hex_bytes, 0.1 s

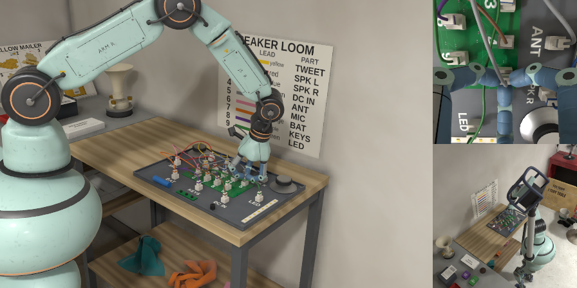R 96 572 1091, -20 96 18, 93 13 34, 7, tips 0 -13 132, 11 8 133, -7 4 130. Base. Camera 603, 1 39 92, 100 -2 0

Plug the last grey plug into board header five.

7FB8027FE800800800FFF800800800800800800800800800800800800
